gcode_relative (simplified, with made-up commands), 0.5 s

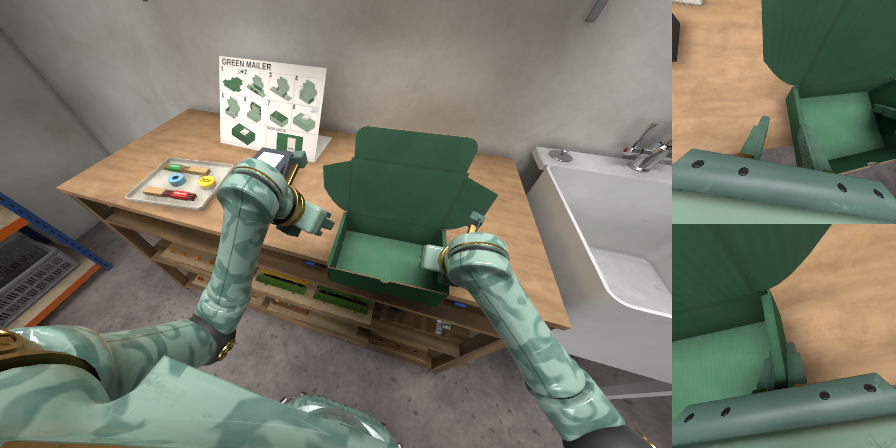R 504 -130 828, 53 -1 -85, 4 -100 3, 9. L 473 152 920, 55 -22 -80, -31 -95 4, 40. Base. Head 17 50. Camera 170 22 1297, 61 19 -77, 29 -96 0

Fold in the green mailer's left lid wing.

T1 G91 G1 X0.0 Y0.0 Z0.0 A0.0 B0.0 C0.0 S4.8
T2 G91 G1 X61.4 Y42.5 Z24.9 A-9.4 B-13.9 C-28.6 S40.2
